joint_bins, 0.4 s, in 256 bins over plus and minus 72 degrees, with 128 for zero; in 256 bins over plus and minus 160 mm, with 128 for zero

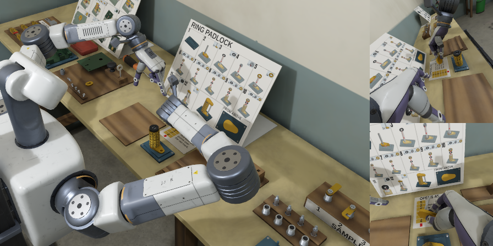R joints 119 40 -109 123 74 -56 133, 499 -23 75, 2 66 -75, 88 -36 -30, 0, tips 15 38 124, 16 56 126, 7 44 65, -10 40 58, -21 40 53. L joints 106 50 -89 94 124 -71 -23, 521 150 117, -14 -5 -99, -34 94 0, 71, tips 15 12 123, 15 -105 124, 6 -44 74, -10 -40 66, -21 -39 59. Torso joints 511. Base. Camera -173 -817 952, 51 57 -64, 76 -65 1

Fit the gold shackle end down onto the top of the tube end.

123 125 142 100 191 107 83 1 128 128 128 128 128 128 128 129 126 127 129 127 128 129 127 128 128 128 128 128 128 128 189 128 128 128 128 128 128 128 128 128 128 128 128 128 128 128 128 128 128 128
